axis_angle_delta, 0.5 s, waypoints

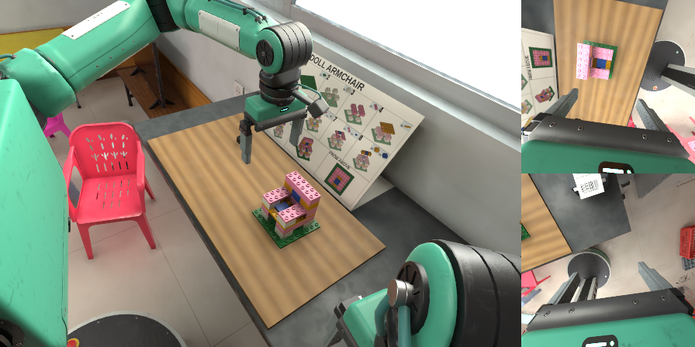R 442 -335 268, 0 0 -100, 0 -100 0, 110. L 535 93 242, 1 1 -100, -99 -17 -1, 110. Base. Camera 288 -346 642, 34 64 -69, 92 -39 8

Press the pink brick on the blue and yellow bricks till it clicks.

done
